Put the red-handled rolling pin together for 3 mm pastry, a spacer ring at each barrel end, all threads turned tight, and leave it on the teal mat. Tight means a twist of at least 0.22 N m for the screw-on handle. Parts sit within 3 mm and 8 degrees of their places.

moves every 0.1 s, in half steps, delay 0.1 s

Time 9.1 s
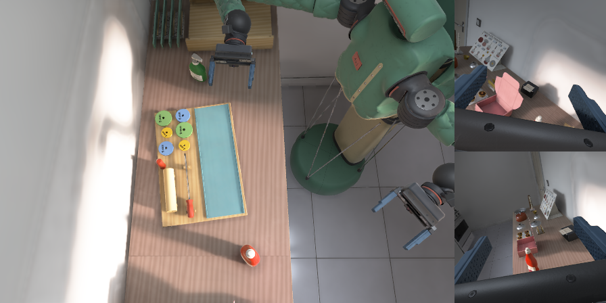C570 R485737391488507401401501512110e482797553 L589740283420507441440490580110e752778305

L484478497494504506500
L478474497491506508500e469496473
L472470497489508509500e467496471
L468466494489508509500e464496467
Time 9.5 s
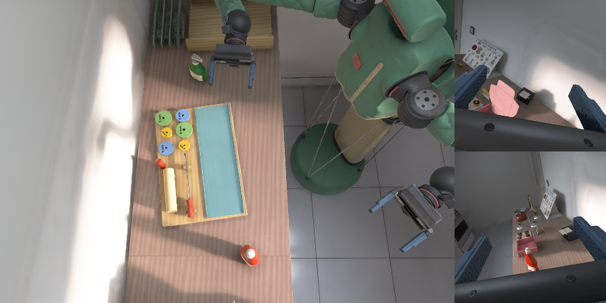C570 R485737391488507401401501512110e482797553 L585736281417500444444491582110e749778302

L462464494488510511500e456502461
L457462497486512512500e453506457
L454460498483512513500e449504456
L451460497481514513500e447506456
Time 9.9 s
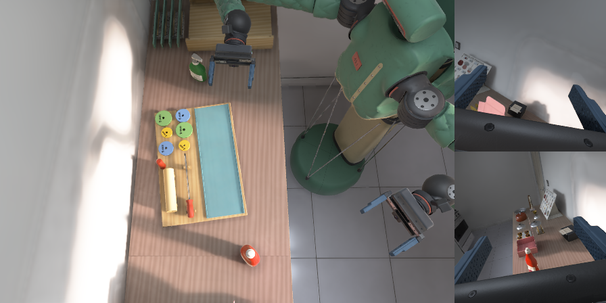C570 R485737391488507401401501512110e482797553 L577730280414490450450495586110e743778296

L446462499479516512500e443506454
L441464502477516512500e436506452
L439466508477518512500e429508452
L432472509475520511500e426516449
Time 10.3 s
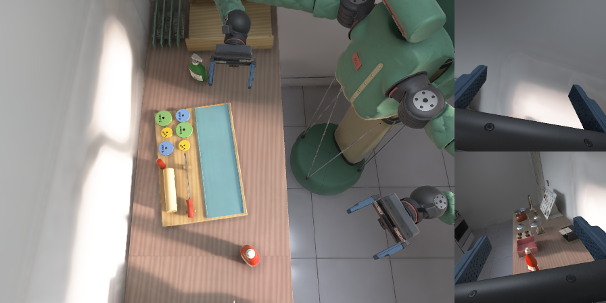C570 R485737391488507401401501512110e482797554 L564722278410475463461505592110e733779288

L431480511475520511500e419518451
L426486514474522508500e415524450
L420496518471522505500e408522451
L420508520472522503500e405524455
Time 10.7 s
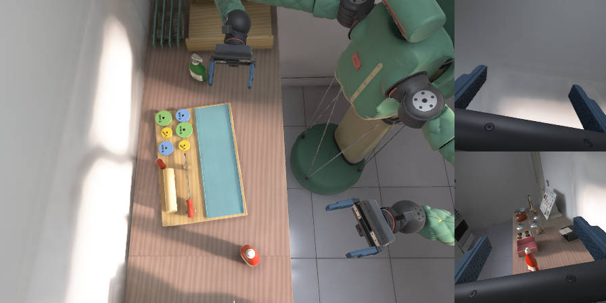C570 R485737391488507401401501512110e482797554 L550719280408465480473518595110e719782279

L415520523470522503500e405528457
L412532526468524500500e400534459
L409548529468524494500
L407562529467522491500
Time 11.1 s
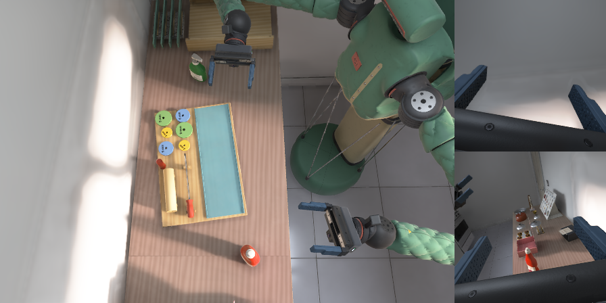C570 R485737391488507401401501512110e482797554 L530725284407463506490540591110e702787271

L407572529468520490500
L404584530469520486500e392544476
L408584531473520485500e387548480
L409590529476518484500e387548485
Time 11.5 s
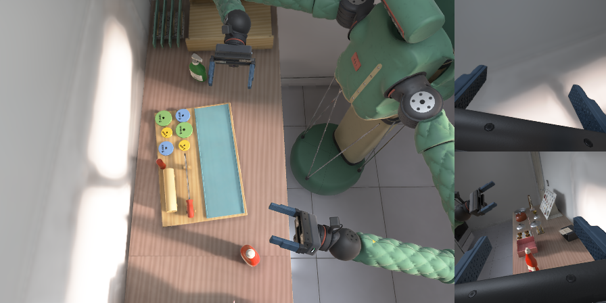C570 R485737391488507401401501512110e482797554 L509741289407475527507560580110e683794266

L410594530476516484500e390548490
L410602532476516482500e386554495
L412606532478514478500e389554500
L414612533478514478500e389550504
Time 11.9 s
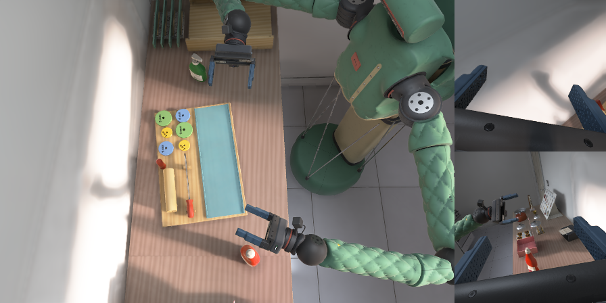C570 R485737391488507401401501512110e482797554 L492759294409490540522569568110e663803263

L416618534476512476500e388554510
L421618531476512476500e390554515
L424622532477510474500e391552519
L429626532480508472500e396552523
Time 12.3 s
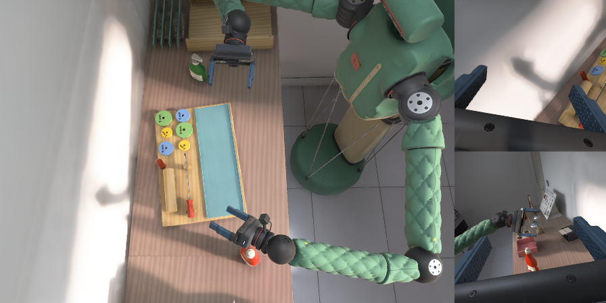C570 R485737391488507401401501512110e482797554 L472787301414515549543574552110e644813265

L435624532480508472500e397550527
L440620529479506474500e402548531
L446618529479506474500e405548534
L452616531480504472500e408548537
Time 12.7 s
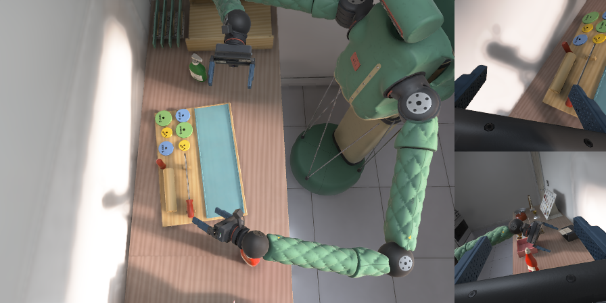C570 R485737391488507401401501512110e482797554 L459811306421536550558572539110e626822269

L457614530480504472500e411546541
L462608528481502475500e415542542
L467600525481502475500e421538542
L471596524483502475500e425538543
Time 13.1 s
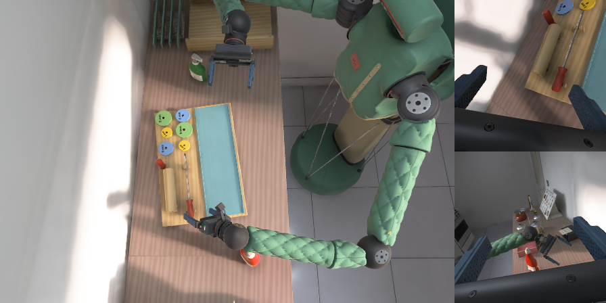C570 R485737391488507401401501512110e482797554 L449839312433559545573563527110e612831276

L475588526482500477500e427536544
L479582525484500478500e433532544
L484576524486500479500e435530544
L487568521485500481500e440528544
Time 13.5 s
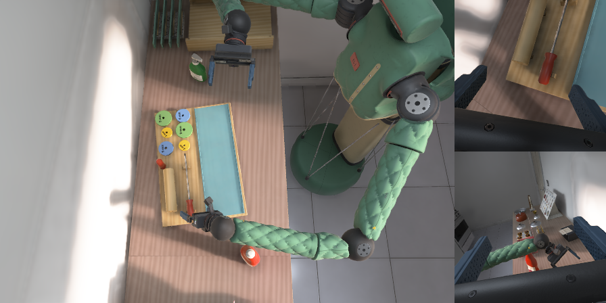C570 R485737391488507401401501512110e482797553 L443858316445574538583552519110e600838283

L490560518487500483500e445526541
L493552517488500486500e450524538
L495546515489498488500e455520536
L496538513491498489500e457516535
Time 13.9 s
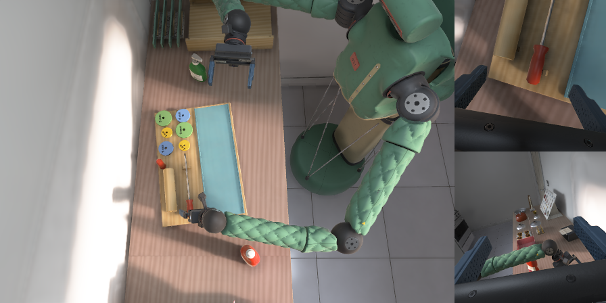C570 R485737391488507401401501512110e482797554 L441871320454583532589544515110e593843289

L498530512493500489500e460514531
L499522510494500492500e464512528
L500518506494500494500e469508524
L500510506e472506520
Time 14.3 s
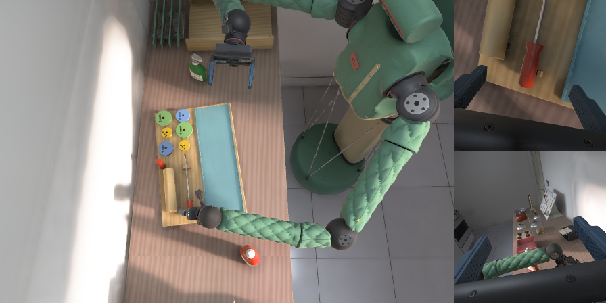C570 R485737391488507401401501512110e482797554 L440877322460587527592538513110e588846293

L501504503
hold
hold
hold
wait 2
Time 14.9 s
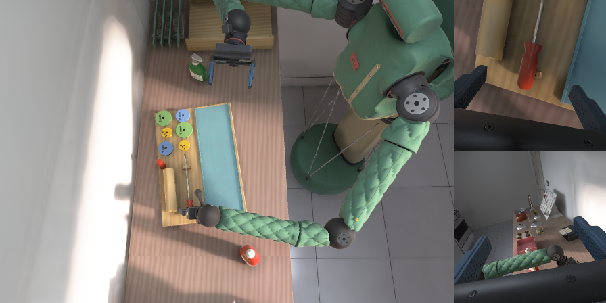C570 R485737392488507401401501512110e482797554 L440879322461588526592537513110e587846294

L503494503
L505492504
hold
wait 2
R499508504503502499460 L502498501498498499460
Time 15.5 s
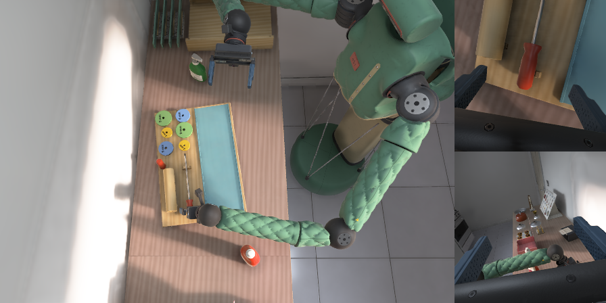C570 R485737391488507401401501512110e482797554 L440878322461588526592537513110e588846294

R492524504505502497460 L502498501498498499460
R484548505508504496460 L501496503500500500460
R475570507510508495473 L501496503500500500460
R466590508513510494500e508534520 L502496501500500500464
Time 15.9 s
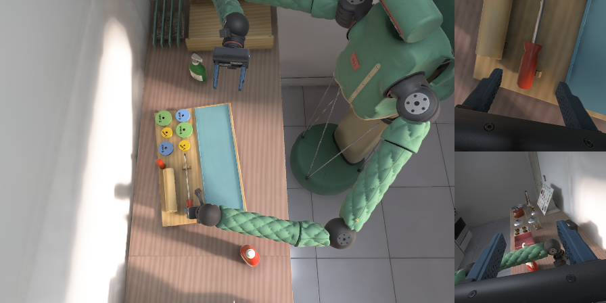C570 R482744392486512402401503514060e482798555 L440878322461588526592537513061e587846294

R462602507514512494500e508534513
R460608506517512493500e508536515 L504496501
R461610504517512493500e506540506
R458604505515512492500e506538506
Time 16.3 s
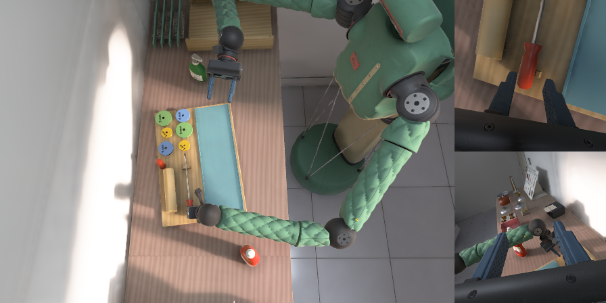C570 R473766393479523405403506523060e485805559 L440878322461588525592537513036e587846294

R458610505515512492500e507542504
R460606506514512494500e506538502
R460608506514512494500e506536502
R461604509513510494500e506536496
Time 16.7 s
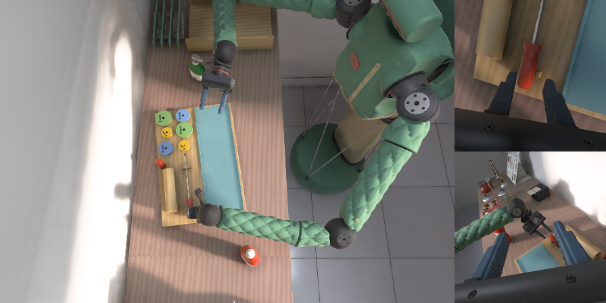C570 R464789394473533410405508531060e487812562 L440878322461588525592537513036e587846294

R461604510513512494500e506536496
R463606511514512494500e504534493
R462606513514512494500
R462604515514512494500
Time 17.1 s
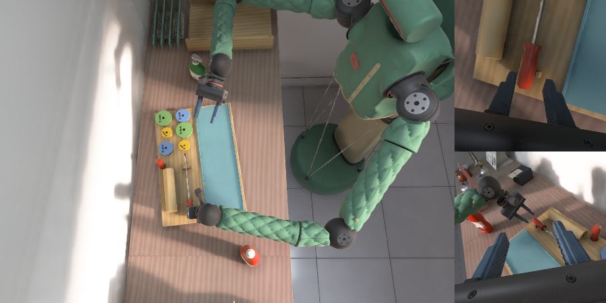C570 R456809396468542415408509539060e488819564 L440878322461588525592537513036e587846294

R461608517514514494500
R465606518514514494500e504534489
R464606520513514494500e504530489
R464606522513514494500e504530489
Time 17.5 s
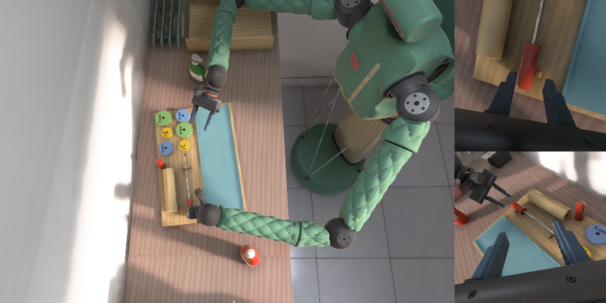C570 R448832399463552423413508548060e490826564 L440878322461588525592537513036e587846294

R464606522514514494500
R465604524516514495500
R462604526516516495500
R464604526516518495500e500530475
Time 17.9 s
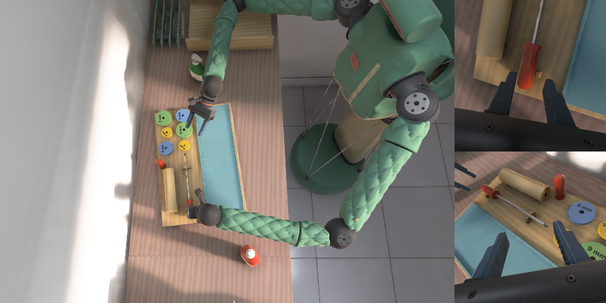C570 R439857404458562434419506558060e492832563 L440878322461588525592537513036e587846294

R464602526517518493500e497526470
R467594525519520494500e497526465
R470582520516520495500e494526460
R480556510511514497500e493520462
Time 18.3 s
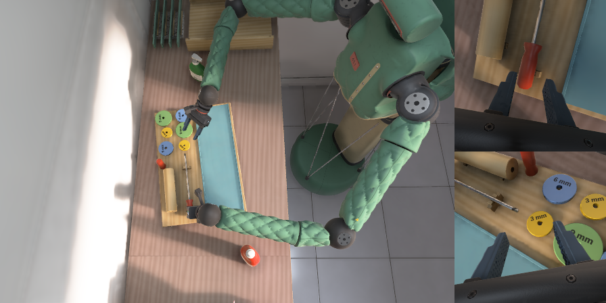C570 R431878409453571448428502569060e493838560 L440878322461588525592537513036e587846294

R488532505507506498500
R496512501
hold
hold
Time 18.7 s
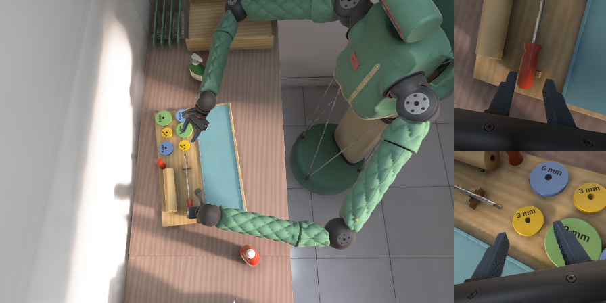C570 R428885410452574454431500572060e492840557 L440878322461588525592537513036e588846294

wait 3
R504496501
R504494501
R504494501
hold
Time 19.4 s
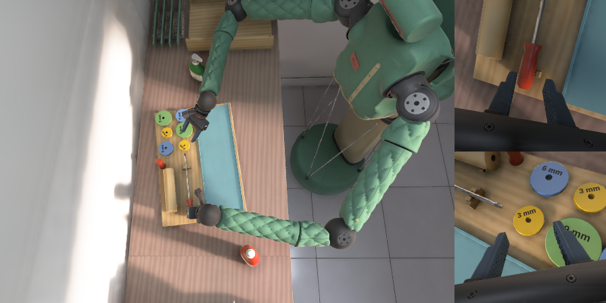C570 R428885410452574453431500572060e492840557 L440878322461588525592537513036e587846294

hold
hold
R497502495 L496508505
R491510489 L490520511
R482520477 L482534522
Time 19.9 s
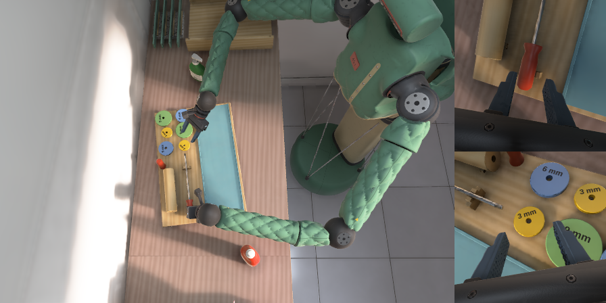C570 R428885409452574453431500572060e492840557 L439880323461588526592537513036e587846294

R475526473 L477542526
R479526474 L478542522
R487524483 L484534512500500500500
R492518491 L492522506
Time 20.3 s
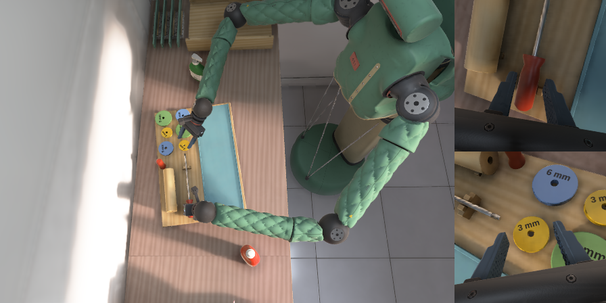C570 R423891404452574453431500572060e491843550 L435888327461588526592537513036e583849298

R497512495 L496516505
R499510496 L497512501500500500500
R499510497 L497512501
R499508497 L498506499
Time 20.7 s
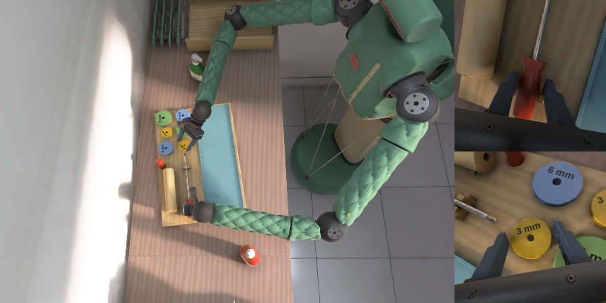C570 R422895402452574453431500572060e491845548 L433892328461589526592537513036e581850300

R500502500
hold
hold
R504496501500502500460 L503496503500500500464
R504496501500502500460
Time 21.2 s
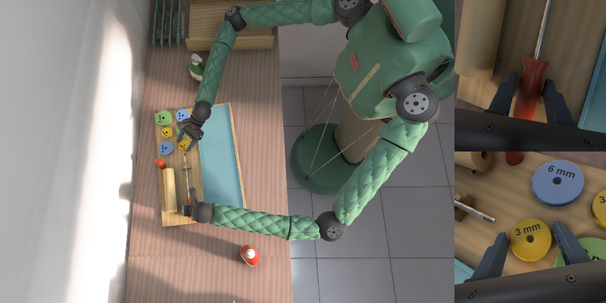C570 R421896402452574453431500572060e491845547 L432894327461589526592536513036e581851301

R502498501500500500460
R502498501500500500490
R502498501500500500490
R502498501500500500490
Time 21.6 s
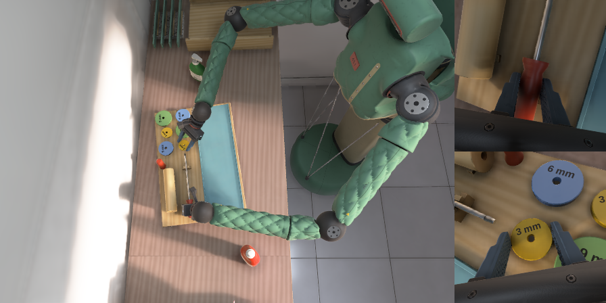C570 R421896402451574454431500573053e491846547 L432894328462589526592536513027e581851301

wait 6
R504486501 L502486501
R506472500502498501500 L504474501501500503500
R516448497501492503500e485472493 L507456504506498508500
R529430495501484504500 L510444508510498514500
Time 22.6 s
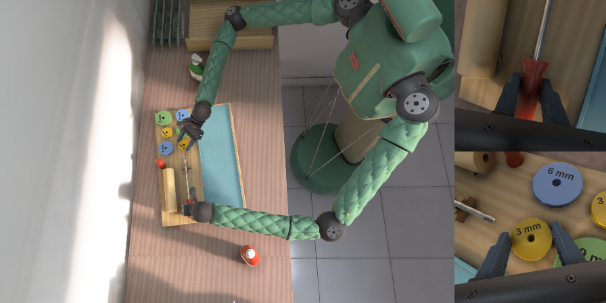C570 R421894402452574454431500572053e491845547 L432892328461588526592537513027e581850301

R543412491502476507500 L516438509517496520500
R554406488503470509500 L518442514523494526500
R561406488503468511500 L520450515524494529500
R563406489503468511500 L522456518524496529500e538546506
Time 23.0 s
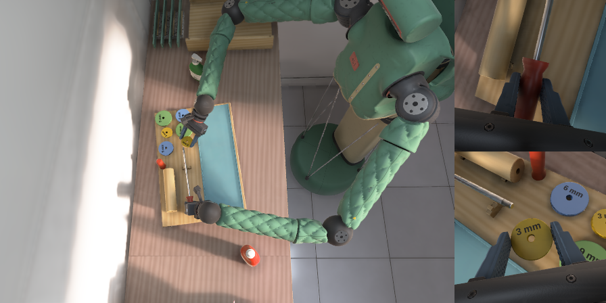C570 R429878400455573448421495561053e489836551 L435881330449579534586547520027e589853296

R564404489501468511500 L524460518524496529500
R561402492501470511500e487450506 L525464519523496526500
R561404494501472511500 L526466517522496524500
R563400495501472511500 L530468518522496524500
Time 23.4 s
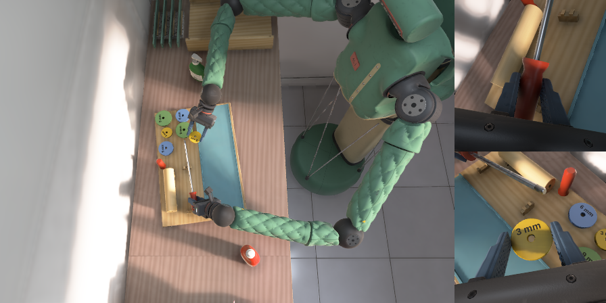C570 R442859398462570440410487542053e487827556 L439873333434561544575558532027e600861295

R563404495501474511500 L530470518522498524500
R563400495498474512500 L531470521522498524500
R560402496498474512500e492458499 L531470521522498524500
R558400498498474512500e492454499 L534470519522498524500
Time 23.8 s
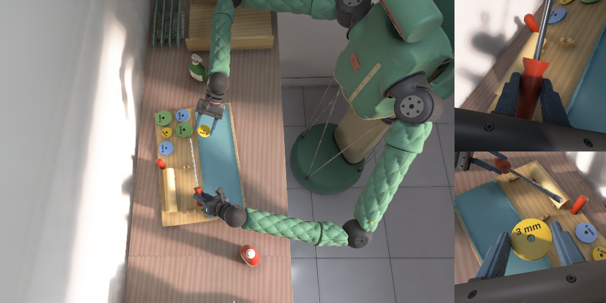C570 R454839397468567433405479524053e486818559 L445867337424542550564564543027e611869296

R558396498498474514500e492456498 L534470519524498524500
R558398498498472514500e493460496 L536468520523498526500
R554400496497472516500e493460496 L539468523525498527500
R551404493496472518500 L539464523525498527500
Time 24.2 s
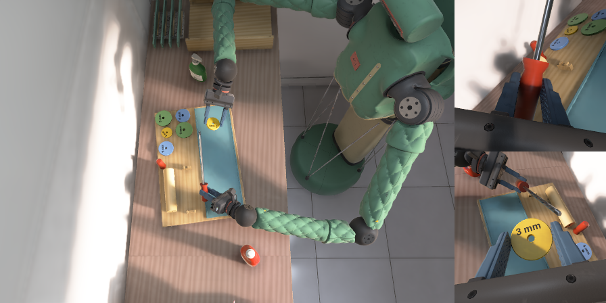C570 R466818396475563427405470507053e485807560 L452861340418520554552566554027e620879300

R543418491496472518500 L537462521525500527500
R537430489495474515500 L536464518525500527500
R525452489496482511500 L531468514522500524500
R515472492498490508500 L525472512517500518500
